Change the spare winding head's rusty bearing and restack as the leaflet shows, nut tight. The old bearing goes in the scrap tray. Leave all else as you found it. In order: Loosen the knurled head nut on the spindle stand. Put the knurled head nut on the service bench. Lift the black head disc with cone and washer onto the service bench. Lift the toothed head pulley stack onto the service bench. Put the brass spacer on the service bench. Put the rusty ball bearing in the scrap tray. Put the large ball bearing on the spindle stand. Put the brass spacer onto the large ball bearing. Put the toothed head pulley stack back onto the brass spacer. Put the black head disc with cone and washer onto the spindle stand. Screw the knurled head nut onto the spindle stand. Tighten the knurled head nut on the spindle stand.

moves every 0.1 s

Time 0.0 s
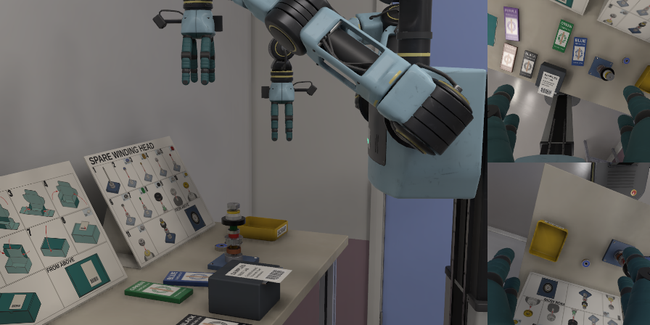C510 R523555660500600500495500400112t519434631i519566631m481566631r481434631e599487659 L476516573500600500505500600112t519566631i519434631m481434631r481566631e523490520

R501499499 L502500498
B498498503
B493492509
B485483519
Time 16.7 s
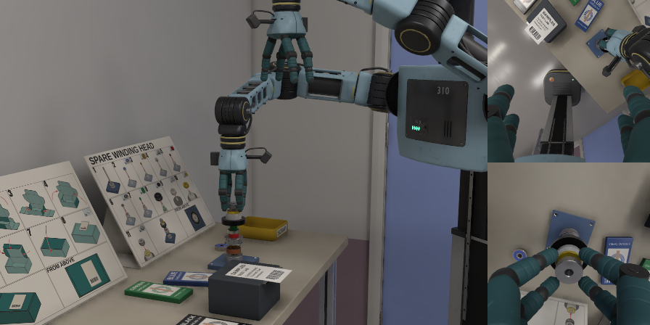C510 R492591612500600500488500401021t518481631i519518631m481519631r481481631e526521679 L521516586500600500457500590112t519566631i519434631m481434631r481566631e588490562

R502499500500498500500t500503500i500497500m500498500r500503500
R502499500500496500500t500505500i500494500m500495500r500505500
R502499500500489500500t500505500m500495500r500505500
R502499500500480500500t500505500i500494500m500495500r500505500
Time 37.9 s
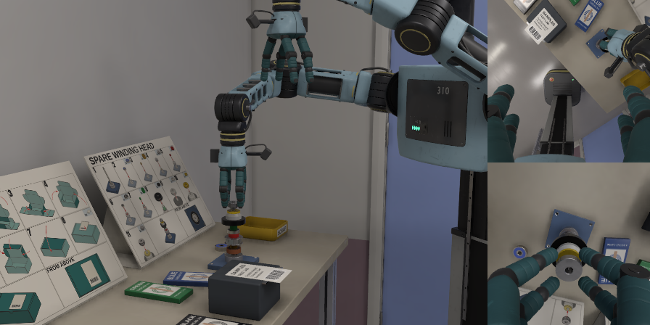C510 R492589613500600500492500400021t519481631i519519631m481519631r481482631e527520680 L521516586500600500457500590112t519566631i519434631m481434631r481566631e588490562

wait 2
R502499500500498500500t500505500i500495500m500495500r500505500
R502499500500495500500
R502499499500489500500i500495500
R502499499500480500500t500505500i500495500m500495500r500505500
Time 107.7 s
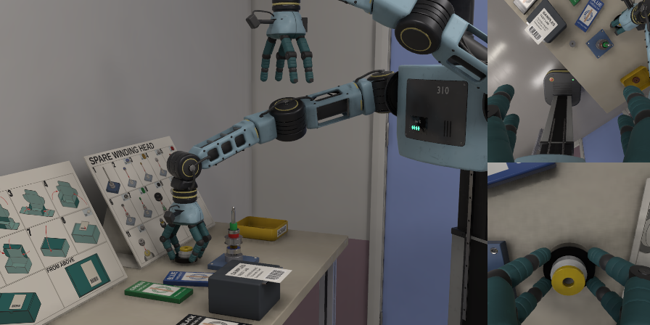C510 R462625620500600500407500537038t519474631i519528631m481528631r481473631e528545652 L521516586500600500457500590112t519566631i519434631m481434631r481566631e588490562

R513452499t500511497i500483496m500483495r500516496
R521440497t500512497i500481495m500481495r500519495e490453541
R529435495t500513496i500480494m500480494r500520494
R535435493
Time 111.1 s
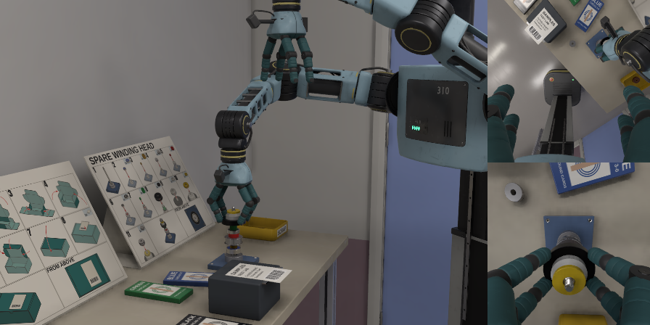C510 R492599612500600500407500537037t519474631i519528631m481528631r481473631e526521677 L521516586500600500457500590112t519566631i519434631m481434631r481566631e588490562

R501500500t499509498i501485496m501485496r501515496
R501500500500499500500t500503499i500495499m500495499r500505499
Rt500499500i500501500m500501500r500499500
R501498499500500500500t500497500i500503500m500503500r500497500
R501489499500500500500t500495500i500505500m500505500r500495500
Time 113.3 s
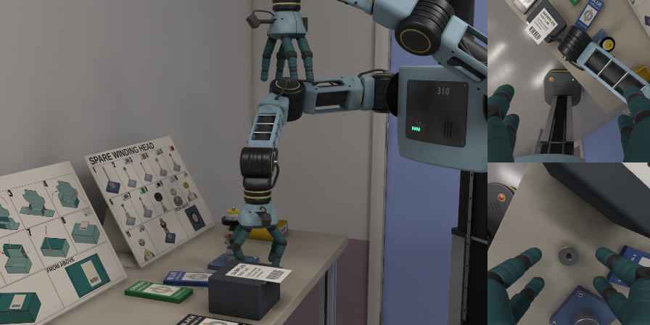C510 R506617583500600500402500479056t519464631i519536631m481536631r481464631e527532650 L521516586500600500457500590112t519566631i519434631m481434631r481566631e588490563

R501508500t500512500i500488500m500488499r500512500
R501515500m500488499
R502521500t500512500i500488500m500488500r500512500
R502521500t500507500i500492500m500492500r500508500
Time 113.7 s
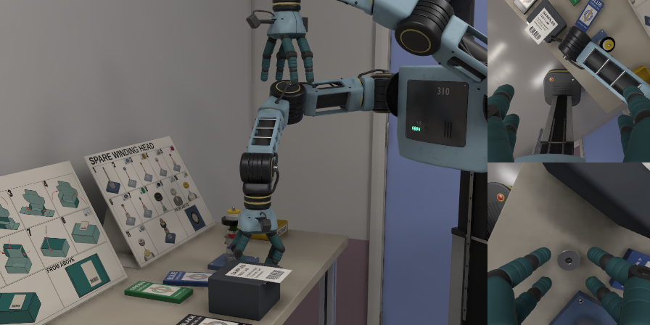C510 R506621583500600500402500479035t519475631i519526631m481526631r481474631e527534650 L521516586500600500457500590112t519566631i519434631m481434631r481566631e588490563

R501518500t500504499i500494499m500494499r500506499
R502513500t500504500i500496500m500496500r500504500
R501507500t500501500
Rt500506499i500491498m500491498r500509498
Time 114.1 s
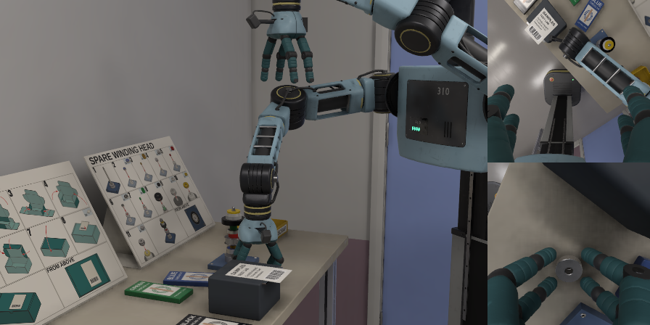C510 R506626583500600500402500479025t519480631i519521631m481521631r481479631e528537648 L521516586500600500457500590112t519566631i519434631m481434631r481566631e588490563

Rt500501500i500498500m500498500r500502500
Rt500506498i500491497m500491497r500509497
Rt500501500i500498500m500499500r500502500
Rt500505499i500492498m500492498r500508498
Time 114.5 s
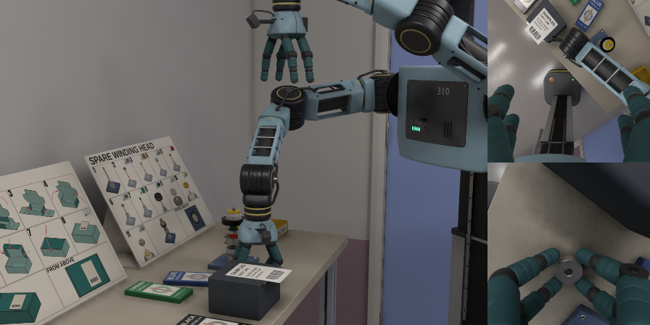C510 R506626583500600500402500479014t519484629i519514629m481514629r481486629e528537648 L521516586500600500457500590112t519566631i519434631m481434631r481566631e588490563

Rt500501502i500499502m500499502r500501502
Rt500502502
Rt500502501i500499502m500500502r500495502
Rt500504500i500497501m500497501
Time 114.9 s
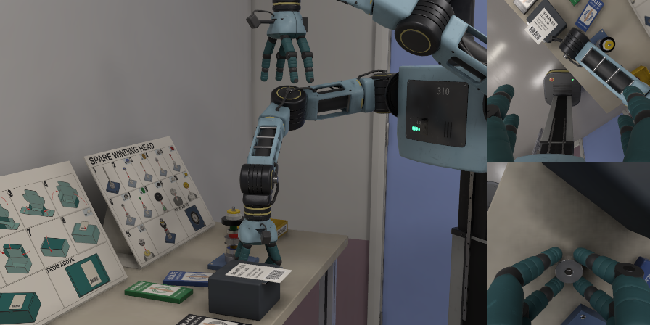C510 R506626583500600500402500479011t519486631i519513631m481513631r481487631e528537648 L521516586500600500457500590112t519566631i519434631m481434631r481566631e588490563

Rt500505500i500496500m500496500
Rt500505500i500495500m500495500
Rt500505500i500495500m500495500
Rt499505500i500495500m500495500
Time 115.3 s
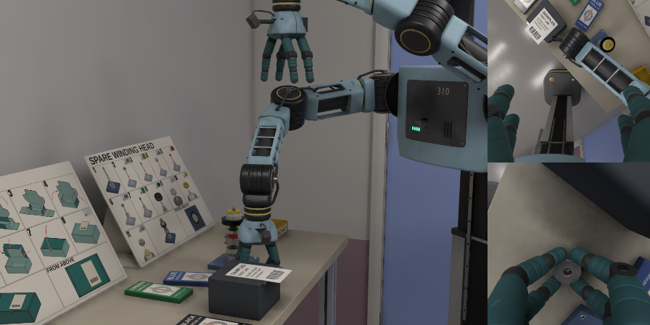C510 R506626583500600500402500479001t519491631i519508631m481509631r481483631e528537648 L521516586500600500457500590112t519566631i519434631m481434631r481566631e588490563

Rt499502499i500497499m500497499r500504499
Rt499507497i500490495m500489495r500513496
R502494500500499500500t500512494i500482491m500482491r500520493
R501485501500498500500t500514493i500481489m500481489r500520491
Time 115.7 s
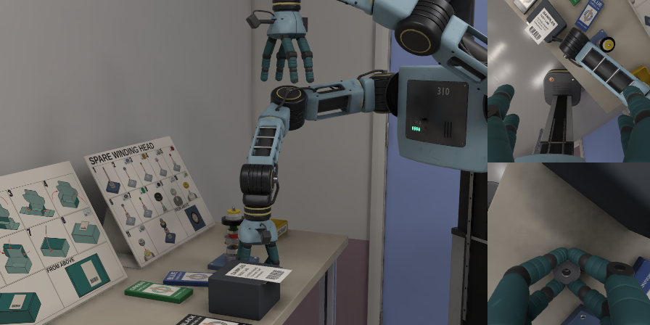C510 R506626583500600500402500479000t519493631i519505630m481505630r481488630e528537648 L521516586500600500457500590112t519566631i519434631m481434631r481566631e588490563

R499469505500495500500i500483491m500483491r500516493
R496454511500489500500
R492443519500482500500
R489439527500477500500
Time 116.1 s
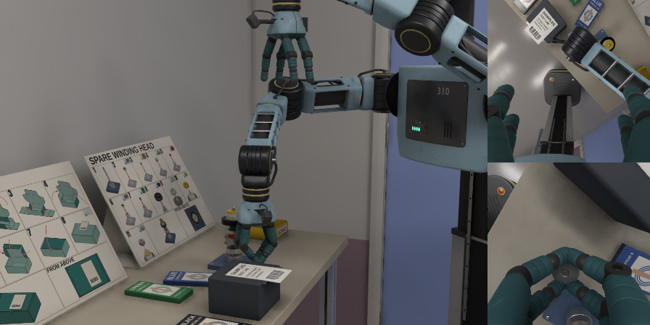C510 R504614586499600500405499469000t520497629i519502630m481503630r481490630e526530654 L521516586500600500457500590112t519566631i519434631m481434631r481566631e588490562

R486439533500473499500
R484441538501471499500
R481446543501472499500e502475540
R480453548501474500500
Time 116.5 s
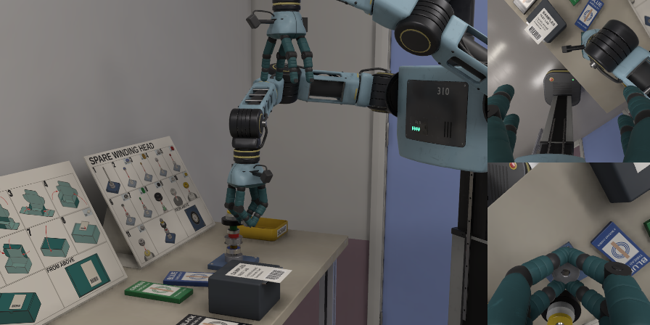C510 R499595597500600499419499442000t520497629i519503630m481503630r481490630e525521668 L521516586500600500457500590112t519566631i519434631m481434631r481566631e588490562

R480466547501478500500
R483482540501484499500
R488494529501490499500
R493499516
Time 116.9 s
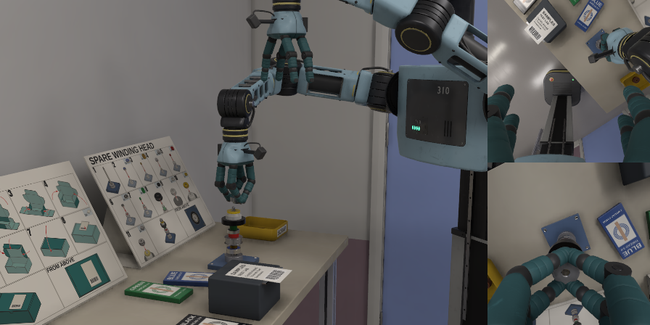C510 R493587611500600499432499426000t520497629i519503630m481503630r481490630e527518679 L521515586500600500457500590112t519566631i519434631m481434631r481566631e588490562

R498500507
hold
hold
hold
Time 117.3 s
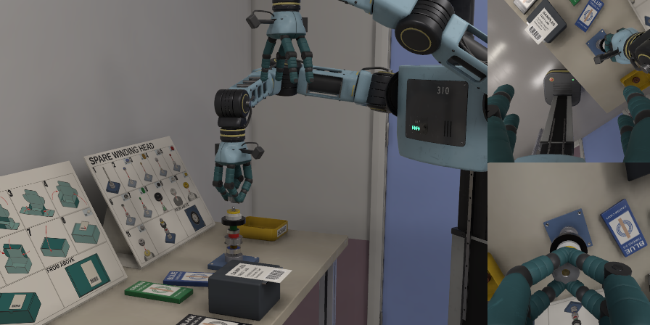C510 R492587613500600500434500425000t520497629i519503630m481503630r481490630e527518680 L521516586500600500457500590112t519566631i519434631m481434631r481566631e588490562

R500501499
R499503498t498509496i500486492m500486492r500514493
R500506498t498508496
R501507498
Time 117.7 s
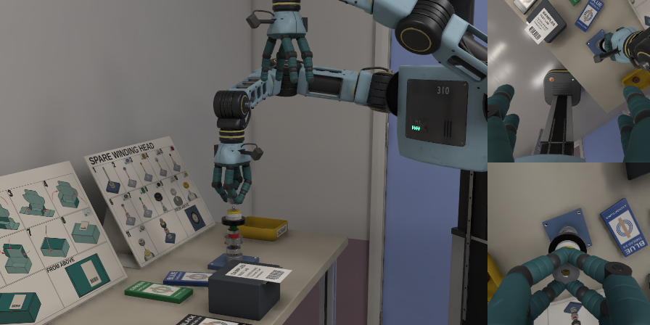C510 R491588612500600500434500425000t520497630i519503630m481503630r481490630e527519679 L521516586500600500457500590112t519566631i519434631m481434631r481566631e588490562

R502507499t499508496m500487493r500513494
R501506499500503501500i500487493
R501504500500524501500
R500502501500547500500
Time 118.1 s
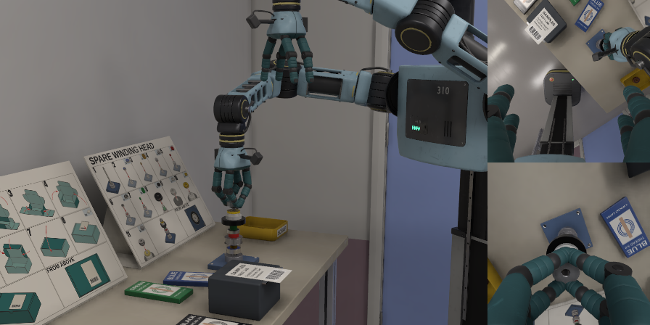C510 R491590612500600500429500430000t520497629i519503630m481502629r481491629e526520679 L521516586500600500457500590112t519566631i519434631m481434631r481566631e588490562

R500500502500566500500e500496497
R501501502500574500500
R501501503500577500500
R502500503500578500500
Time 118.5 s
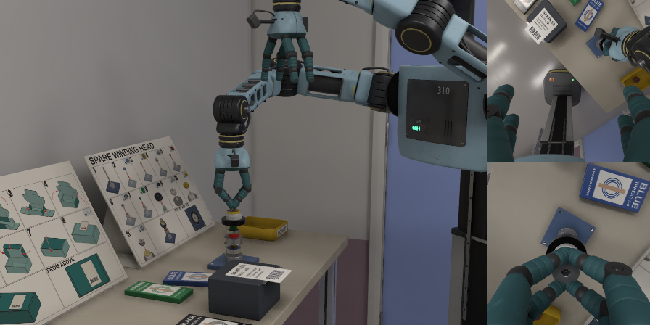C510 R491590612500600500400500498000t520497629i519503630m481502629r481491629e527519679 L521516586500600500457500590112t519566631i519434631m481434631r481566631e588490562

R502500503500578500500
R502500503501579500500e501493498
R503500502501579500500
R503501502501579500500
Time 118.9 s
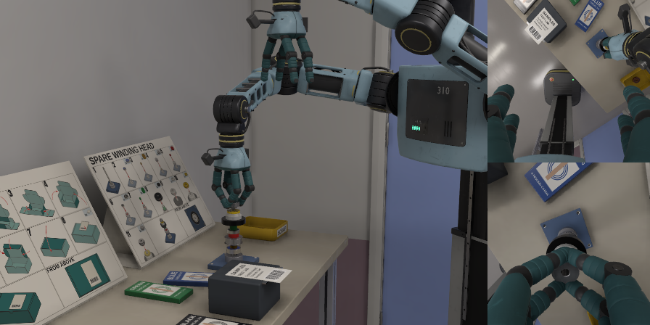C510 R491590613500600500427501568000t520497630i519502629m481502629r481491629e527517679 L521516586500600500457500590112t519566631i519434631m481434631r481566631e588490562

R504501501500578500500
R504500501500578500500
R504500501500578500500e501494498
R504500500501578500500e501493496
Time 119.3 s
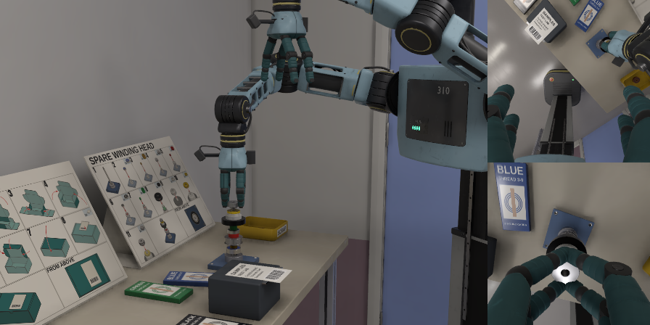C510 R492590613500600499516501599000t520496630i519502629m481502629r481491629e527515679 L521516586500600500457500590112t519566631i519434631m481434631r481566631e588490562

R503500499501578500500e501493495
R503501499501579500500
R503500499500579500500
R502500499500579500500e501492493
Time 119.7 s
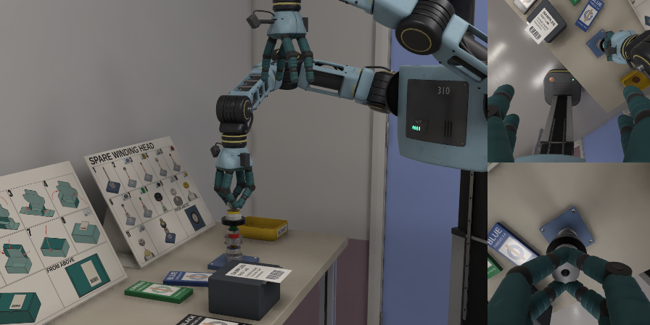C510 R493591613500600500586500551000t520496630i519503630m481502629r481491629e527513678 L521516586500600500457500590112t519566631i519434631m481434631r481566631e588490562

R502501499500578500500
R501501498500578500500e500498495
R501500499500578500500
R501500499500579499500
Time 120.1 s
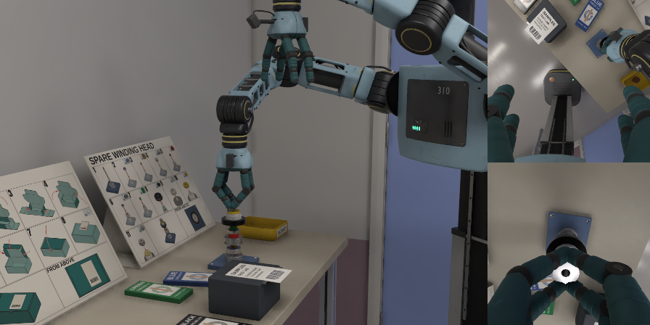C510 R493591612499600500594501467000t520497629i519503630m481502629r481491629e528511677 L521516586500600500457500590112t519566631i519434631m481434631r481566631e588490562

R500501499500579499500
R500501499500578500500
R500500499500578500500
R500500500500574500500
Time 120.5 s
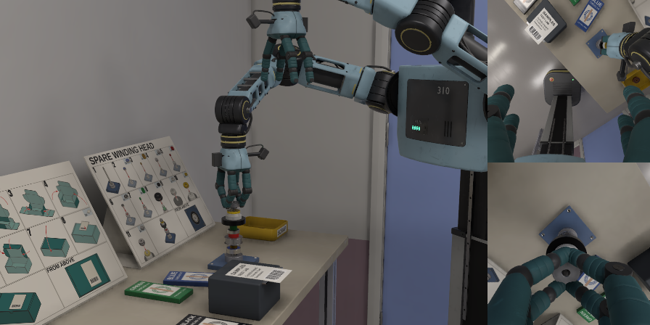C510 R492591612500600500535500406000t520497629i519503630m481502629r481491629e528510675 L521516586500600500457500590112t519566631i519434631m481434631r481566631e588490562

R500500500500554500500
R501500500500531500500
hold
hold
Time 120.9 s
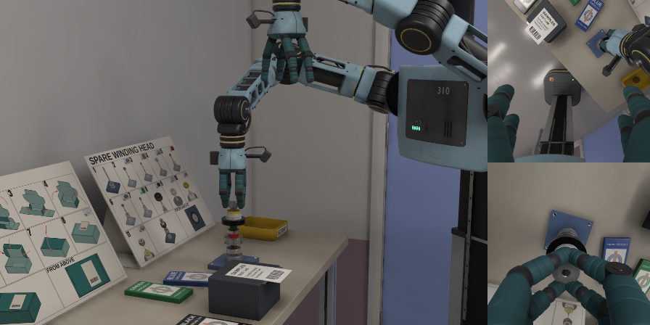C510 R492591612500600500488500401000t520497629i519503630m481502629r481491629e528509674 L521516586500600500457500590112t519566631i519434631m481434631r481566631e588490562

hold
hold
hold
R502501501500497501500t499505497i500489494m500491495r500510496
R502501502500491501500t499497500i500499498m500501499r500502499
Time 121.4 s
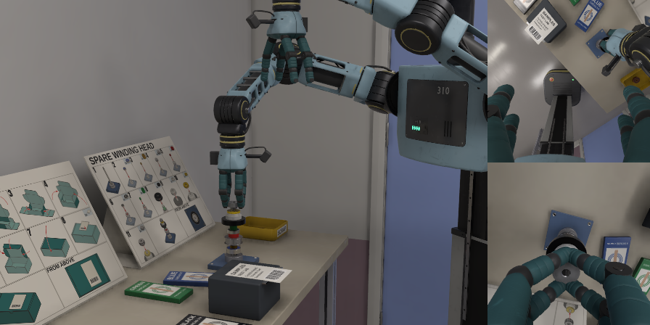C510 R492591612500600500488500401000t520498629i519503630m481502629r481491629e528509674 L521516586500600500457500590112t519566631i519434631m481434631r481566631e588490562

R502500503500471500500t499487502i500511501m500512501r500494501
R502500503500449500500t499484503i500515502m500516502r500491502
R502500502500433500500t499484502i500516502m500517502r500490502
R502500501500425500500t499491501i500513501m500515502
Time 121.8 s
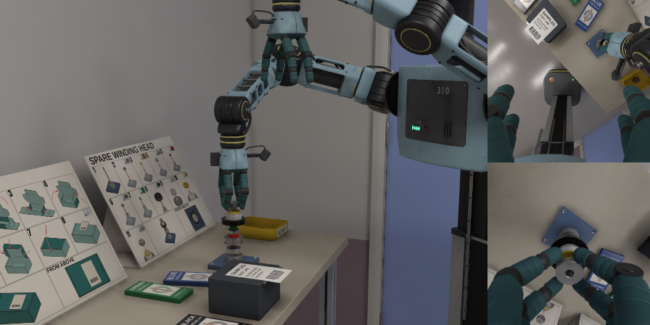C510 R492591613500600500532500405016t519483631i519515631m481514631r481484631e528511676 L521516586500600500457500590112t519566631i519434631m481434631r481566631e588490562

R502499499500422500500t499497500i500505500r500497501e498507500
R502499499500422500500t499501500i500500499m500501500r500499500
R501499499500422500500i500498500m500498500
R501499500500422500500t500501500m500497500
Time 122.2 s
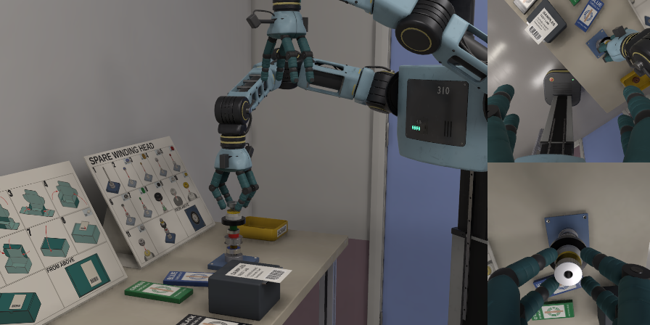C510 R492591613500600500589500453023t518481631i519520631m481522631r481481631e527513677 L521515586500600500457500590112t519566631i519434631m481434631r481566631e588490562

R501500501500422500500
R501499500500422501500m500498500
R502499500500421501500m500499500e499504500
R502499499500421500500
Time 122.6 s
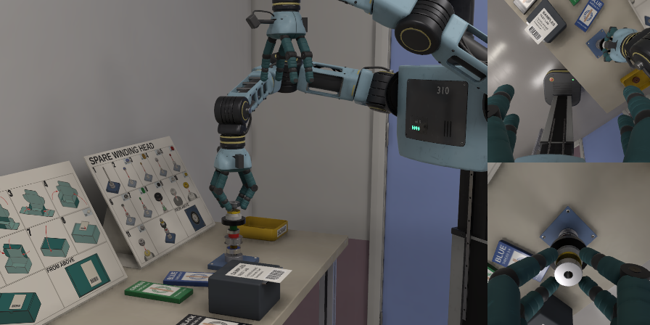C510 R492591613500600500588500548022t518481631i519519631m481519631r481481631e527516678 L521516586500600500457500590112t519566631i519434631m481434631r481566631e588490562

R502499499500422500500
R501499500500422500500
R501499500499422500500
R501500500500422500500
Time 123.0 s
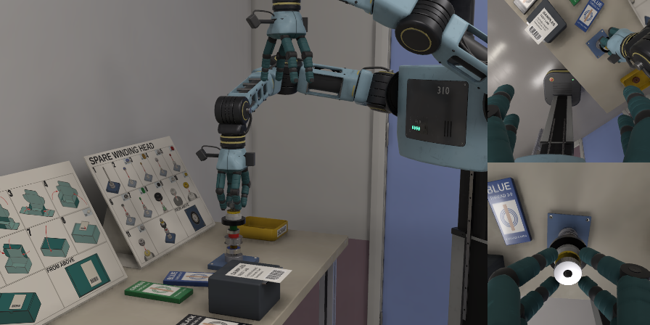C510 R492591613500600500519500598022t518481631i519519631m481519631r481481631e527517679 L521516586500600500457500590112t519566631i519434631m481434631r481566631e588490562

R502499500500422500500e499504499
R502500500500422500500
R502499499500421500500
R501499499500421500500
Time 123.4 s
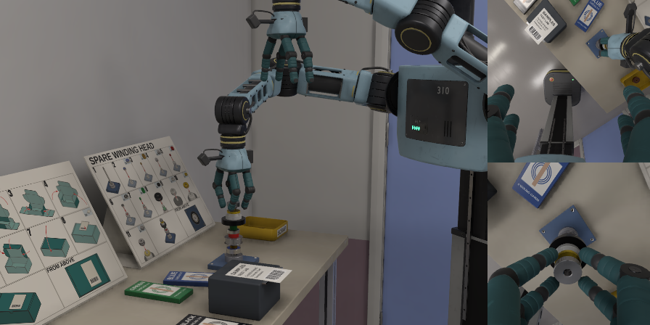C510 R492591613500600500437500578022t518481631i519519631m481519631r481481631e527519679 L521516586500600500457500590112t519566631i519434631m481434631r481566631e588490562

R501499500500421500500e499504499
R501499500500422500500
R502500500500422500500
R502499500500422500500
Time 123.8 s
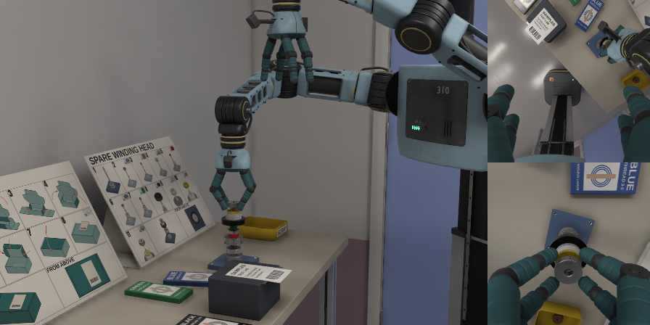C510 R492591613500600500400500501022t518481631i519519631m481519631r481481631e526520679 L521516586500600500457500590112t519566631i519434631m481434631r481566631e588490562

R502499499500422500500e500502500
R501499500500426500500
R501500500500446500500
R501499500500469500500
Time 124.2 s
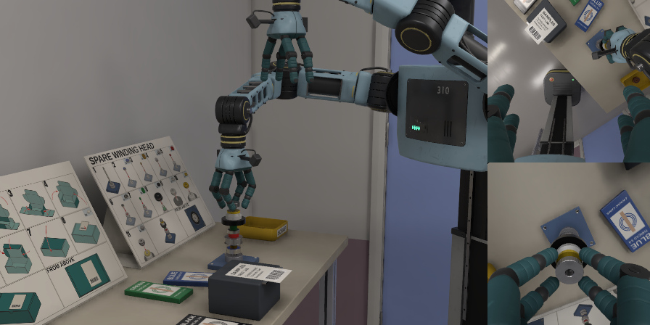C510 R492591613500600500430500429022t518481631i519519631m481519631r481481631e526521680 L521516586500600500457500590112t519566631i519434631m481434631r481566631e588490562

hold
R502499499
hold
hold
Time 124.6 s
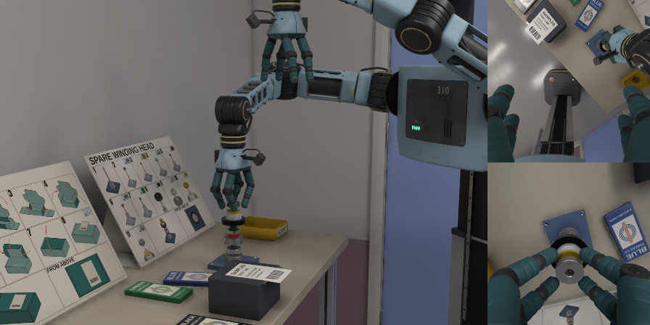C510 R492591613500600500438500421022t518481631i519519631m481519631r481481631e526521680 L521516586500600500457500590112t519566631i519434631m481434631r481566631e588490562

R501499500500502500500t500506500i500495500m500495500r500505500
R501499500500505500500
R501499500500511500500t500506500i500495500m500495500r500505500
R502499500500520500500t500506500i500495500m500494500r500505500
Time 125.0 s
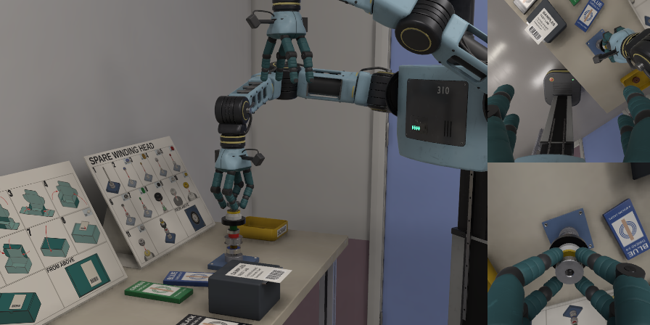C510 R492591613500600500433500426011t518487631i519514631m481514631r481486631e526521680 L521516586500600500457500590112t519566631i519434631m481434631r481566631e588490562

R502499499500538500500t500506500i500495500m500495500r500505500
R502500499500555500500t500500499i500495500m500495500r500505500
R501500500500568500500i500494500m500494500r500505500e500496497
R501500500500574500500i500494500m500499500r500499500
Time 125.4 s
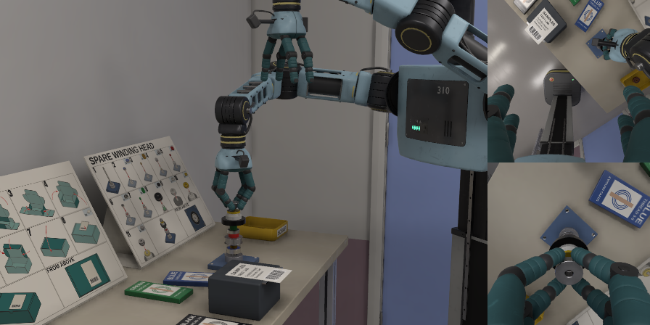C510 R492591612500600500403500477005t518488631i519510632m481510632r481490632e526521680 L521516586500600500457500590112t519566631i519434631m481434631r481566631e588490562

R501500501500576500500t500499500i500494499
R502500501500576500500t500504499i500494497m500493497r500506497
R502500501500576500500t500508498i500489494m500487494r500513495
R503499501500577500500t500511496i500485491m500482491r500518492e500494496
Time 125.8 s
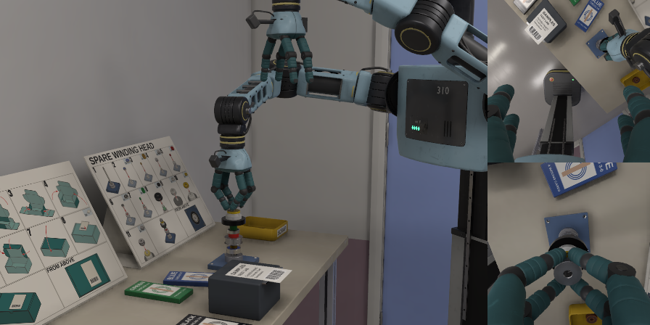C510 R492591613500600500413500549001t518490630i519507631m481509631r481489631e527520679 L521516586500600500457500590112t519566631i519434631m481434631r481566631e588490562

R503499500500577500500t500509496i500485492r500518492
R502499500500577500500m500485493
R502498500500577500500r500514494
R502498499501577500500
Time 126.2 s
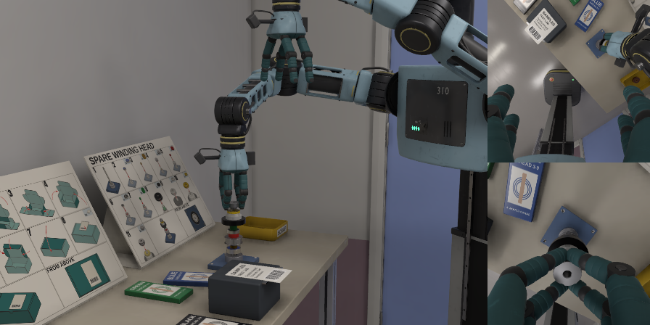C510 R492591613500600500491500600000t519492630i519505630m481506630r481493630e527518679 L521515586500600500457500590112t519566631i519434631m481434631r481566631e588490562

R502498499501577500500t499508497
R502498499500576500500e500494495
R501499500500576500500
R501499500500577500500
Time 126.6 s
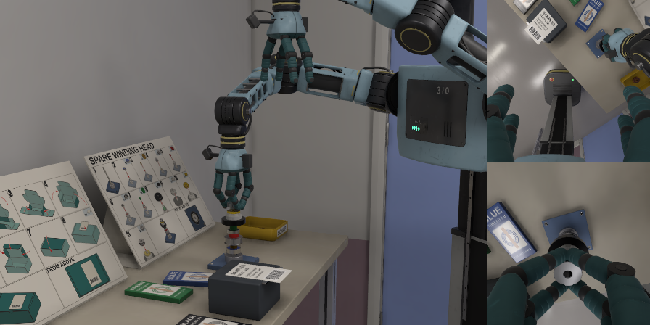C510 R492591613500600500569500573000t519492630i519505630m481506631r481493630e527516678 L521516586500600500457500590112t519566631i519434631m481434631r481566631e588490562

R501499500501577500500
R501499500501577500500
R501499500500577500500e501493496
R501499500500577500500
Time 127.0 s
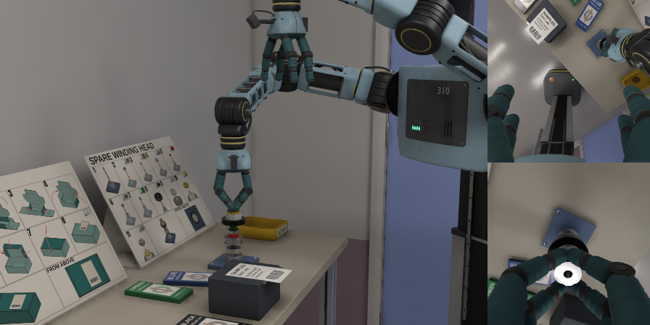C510 R492591612500600500600500495000t519492630i519505630m481506631r481494630e527515678 L521516586500600500457500590112t519566631i519434631m481434631r481566631e588490562

R501499501500577500500i500488495r500514493
R501499501501577500500
R501499501501577500500
R501499501500577500500e501492494
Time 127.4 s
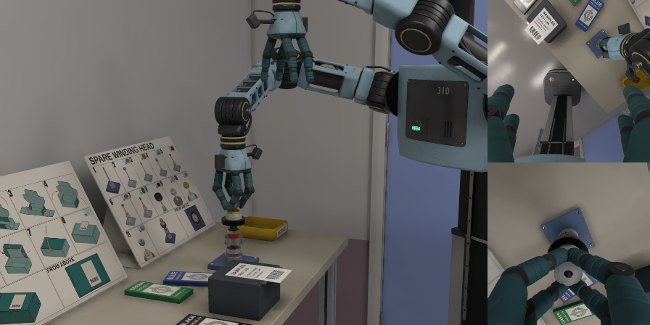C510 R492591612500600500562500421000t519493630i519505630m481506631r481494630e527513677 L521516586500600500457500590112t519566631i519434631m481434631r481566631e588490562

R501499501500576500500
R501499501500572500500
R502499501500553500500
hold
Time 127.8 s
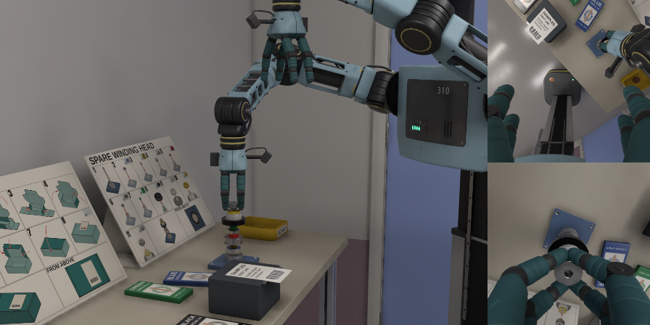C510 R492591612500600500499500400000t519493630i519505630m481506631r481494630e528510675 L521516586500600500457500590112t519566631i519434631m481434631r481566631e588490562

R502499501500513500500
hold
hold
hold
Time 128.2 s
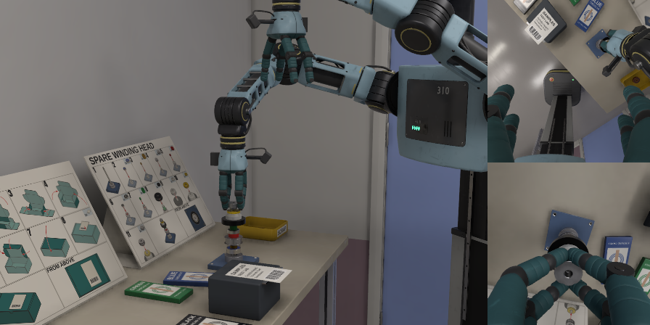C510 R492591612500600500487500401000t519493630i519505630m481506631r481494630e528510675 L521516586500600500457500590112t519566631i519434631m481434631r481566631e588490562

hold
R502499501500496500500t500504498i500494497m500492496r500507497
R502499501500490500500t500501500i500501500m500501500r500501500
R502499501501470500500t500498500i500502500m500502500r500498500
R502499501501449500500t500495500i500503500m500504500r500496500
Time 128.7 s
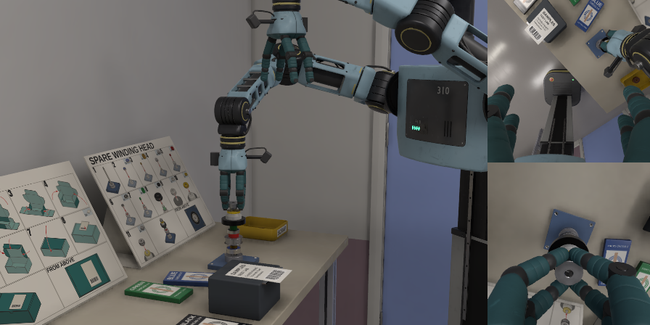C510 R492591613500600500498500400000t519493630i519508631m481508631r481493631e528510676 L521516586500600500457500590112t519566631i519434631m481434631r481566631e588490562

R502499500500433500500t500489501i500510500m500511500r500489500
R502499500500425500500t499488501i500511499m500513500r500488500
R502499500500422500500t499493501i500510499m500513500e498507500
R502499500500421501500i500504500m500507500r500496500
